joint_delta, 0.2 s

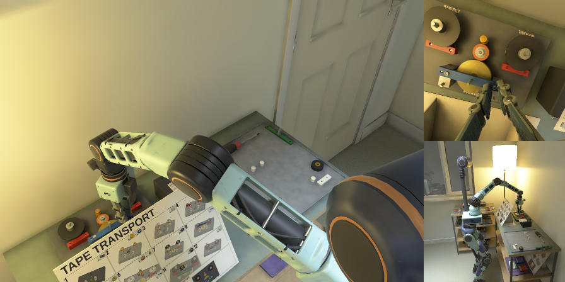R joints -28 53 -21 72 19 58 154, 623 171 101, 1 0 -100, 51 -86 1, 15. Torso joints 373. Base. Camera -60 420 1056, 55 -46 -70, -65 -76 0

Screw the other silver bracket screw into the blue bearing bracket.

R510499516499486497439508 B500500500
